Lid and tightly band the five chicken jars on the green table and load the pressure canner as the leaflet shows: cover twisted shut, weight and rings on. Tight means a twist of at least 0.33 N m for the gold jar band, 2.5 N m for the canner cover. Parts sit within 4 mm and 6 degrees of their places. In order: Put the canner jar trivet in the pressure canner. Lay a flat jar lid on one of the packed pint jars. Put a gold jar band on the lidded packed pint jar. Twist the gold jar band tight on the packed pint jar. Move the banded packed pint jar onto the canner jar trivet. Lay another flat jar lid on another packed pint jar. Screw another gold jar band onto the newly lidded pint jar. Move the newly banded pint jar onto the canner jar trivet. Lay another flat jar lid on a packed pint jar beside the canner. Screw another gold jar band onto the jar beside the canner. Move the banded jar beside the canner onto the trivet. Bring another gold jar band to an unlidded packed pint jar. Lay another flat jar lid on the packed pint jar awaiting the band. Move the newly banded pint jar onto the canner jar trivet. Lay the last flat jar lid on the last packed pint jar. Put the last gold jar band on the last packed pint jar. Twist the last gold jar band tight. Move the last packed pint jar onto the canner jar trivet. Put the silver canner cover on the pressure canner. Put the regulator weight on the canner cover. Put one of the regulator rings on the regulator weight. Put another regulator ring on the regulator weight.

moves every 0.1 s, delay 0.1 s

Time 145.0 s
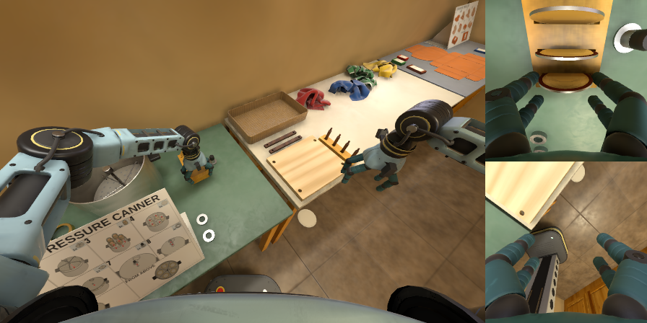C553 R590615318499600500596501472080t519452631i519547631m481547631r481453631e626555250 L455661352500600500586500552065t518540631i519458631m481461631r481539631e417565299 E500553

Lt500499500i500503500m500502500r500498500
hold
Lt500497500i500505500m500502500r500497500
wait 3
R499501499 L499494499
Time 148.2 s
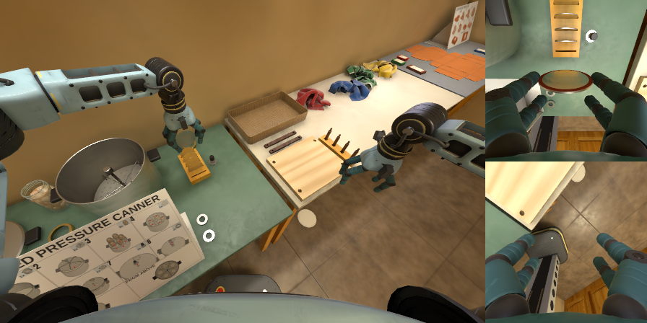C553 R589617318499600500596501472080t519452631i519547631m481547631r481453631e626556250 L455610352500600500586500552065t518540631i519459631m481464631r481535631e407540294 E500553

B501501504
B502503512
R499499499500500499500 L498500499 B503506522
B505508530
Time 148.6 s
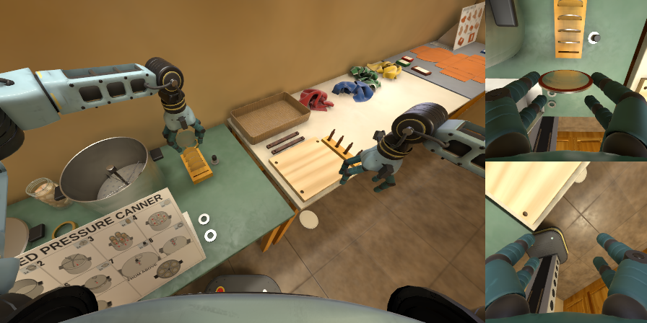C553 R589617318499600500596501472080t519452631i519547631m481547631r481453631e625556251 L455610352500600500586500552065t518540631i519459631m481464631r481535631e406540294 E500553

B506510538
B507512546
B508514554
B509516560
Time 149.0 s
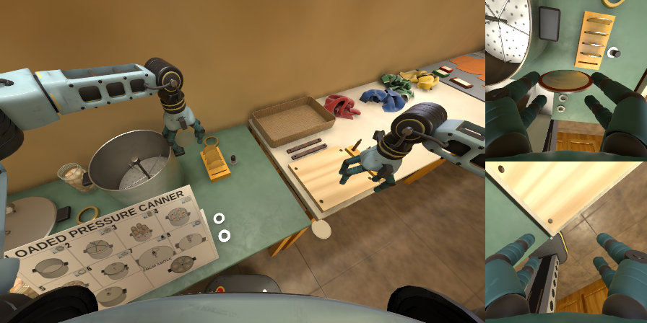C553 R589617318500600500596500472080t519452631i519547631m481547631r481453631e625556250 L455610352500600500586500552065t518540631i519459631m481464631r481535631e406540294 E500553

B510517566
B510518571
B511520575
B511521578
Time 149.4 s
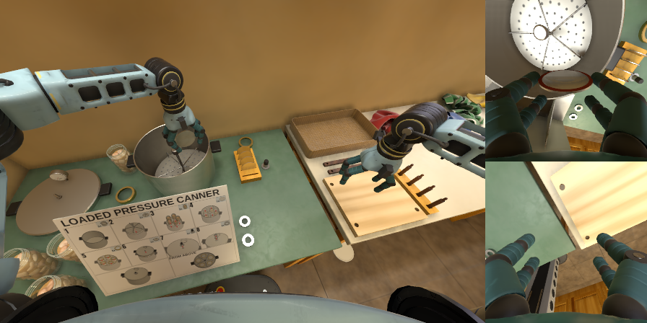C553 R589617317500600500596500472080t519452631i519547631m481547631r481453631e627556246 L455610352500600500586500552065t518540631i519459631m481464631r481535631e410540296 E500553

B511521580
B512521581
B512522582
B512522581
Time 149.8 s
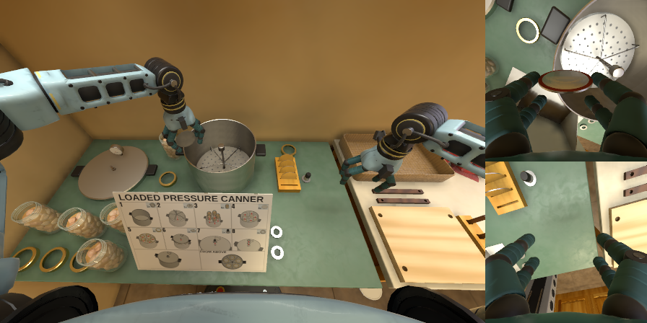C553 R589617317500600500596500472080t519452631i519547631m481547631r481453631e628555245 L455610352500600500586500552065t518540631i519459631m481464631r481535631e410540296 E500553

B511521579
B511520576
B510519573
B510518568
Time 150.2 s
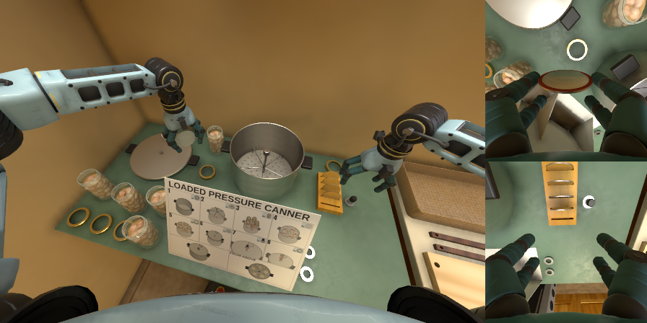C553 R589617317500600500596500472080t519452631i519547631m481547631r481453631e628555246 L455610352500600500586500552065t518540631i519459631m481464631r481535631e410540295 E500553

B509516562
B508515556
B508513550
B507511542
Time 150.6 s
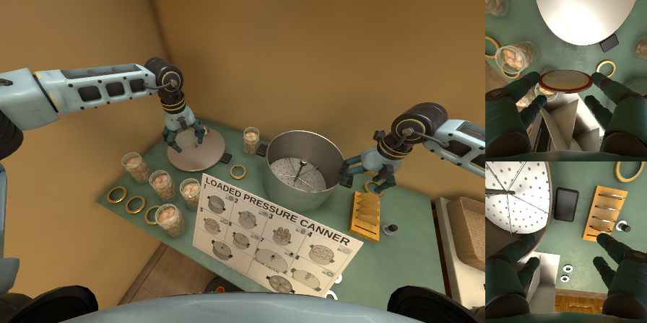C553 R589617317500600500596500472080t519452631i519547631m481547631r481453631e626555250 L455610352500600500586500552065t518540631i519459631m481464631r481535631e407540294 E500553

B505508533
B504506525
B503504517
hold
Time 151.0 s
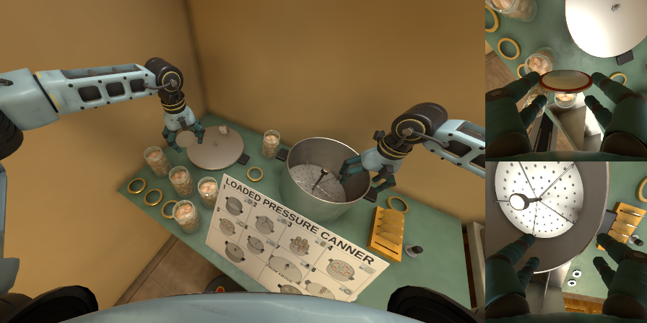C553 R589617317500600500596500472080t519452631i519547631m481547631r481453631e626555250 L455610352500600500586500552065t518540631i519459631m481464631r481535631e407540294 E500553

hold
hold
hold
hold
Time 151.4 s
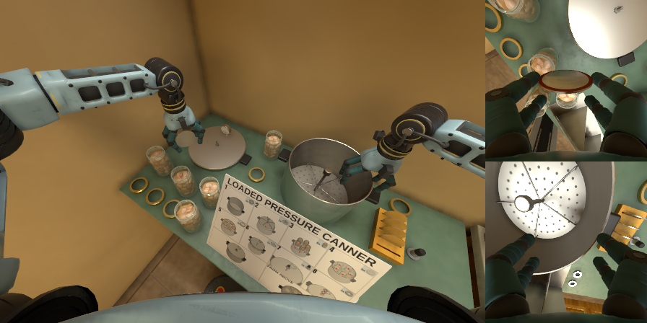C553 R589617318500600500596500472080t519452631i519547631m481547631r481453631e626556250 L455610352500600500586500552065t518540631i519459631m481464631r481535631e406540294 E500553

hold
L496500501500495500500
L492499504500488500500
L485500508500477500500
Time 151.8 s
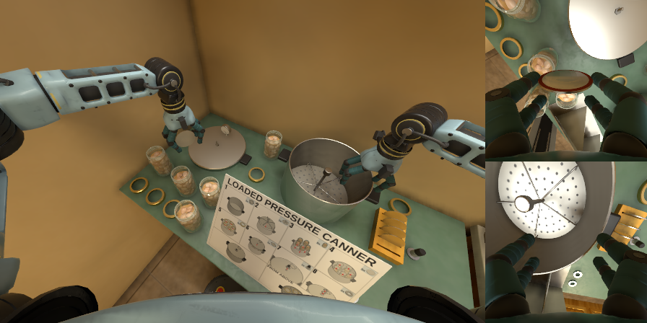C553 R589617318500600500596500472080t519452631i519547631m481547631r481453631e626556250 L454610353500600500583500556065t518540631i519459631m481464631r481535631e407540294 E500553

L478500512500467500500
L473502516500458500500
L470504518501453500500
L468507519501451500500
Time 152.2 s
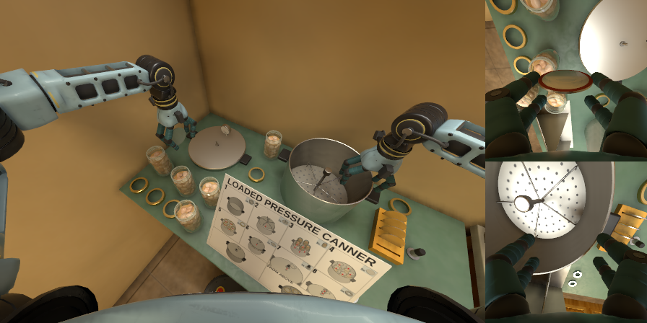C553 R589617318500600500596500472080t519452631i519547631m481547631r481453631e626556250 L446611358500600500550500587065t518540631i519459631m481464631r481535631e406542294 E500553

L468509519501450500500
L468513519500450500500
L468516519500450500500
L468519519501450500500
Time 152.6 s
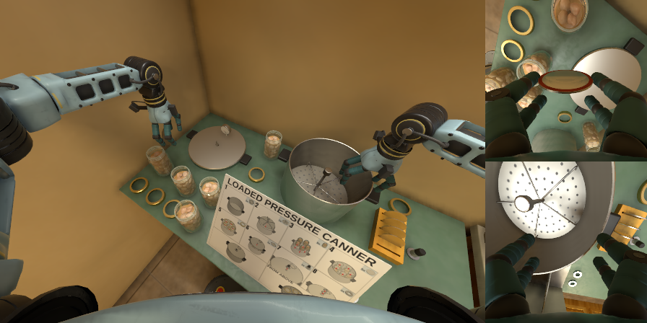C553 R589617318500600500596500472080t519452631i519547631m481547631r481453631e626556250 L435615365501600499492501600065t518540631i519459631m481464631r481535631e408545295 E500553

L469520518501451501500
L471521517501455501500
L474521515501460501500
L481519511501470500500
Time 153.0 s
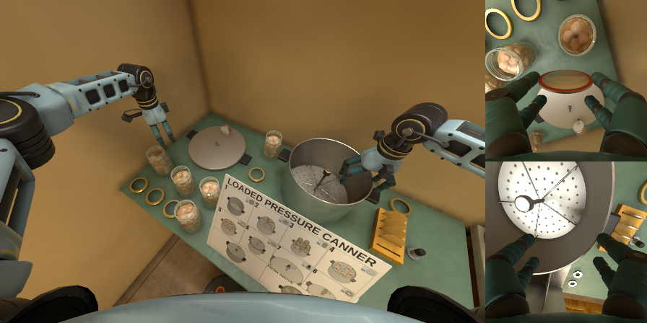C553 R589617317500600500596500472080t519452631i519547631m481547631r481453631e626555250 L424623372500600500436500577065t518540631i519459631m481464631r481535631e412551298 E500553

L488515506501481500500
L494509502501491500500
hold
L499501499500499501500
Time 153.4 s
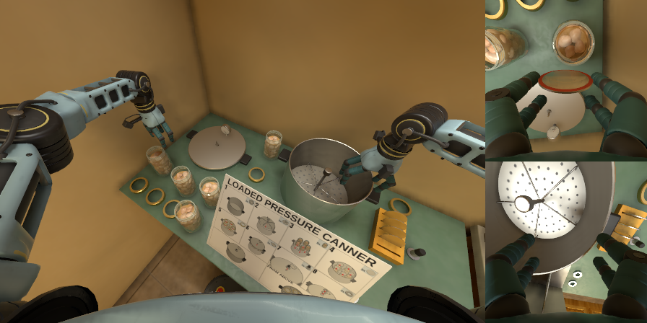C553 R589617317500600500596500472080t519452631i519547631m481547631r481453631e626555250 L422627374500600500427500569065t518540631i519459631m481464631r481535631e415554299 E500553

hold
hold
hold
hold
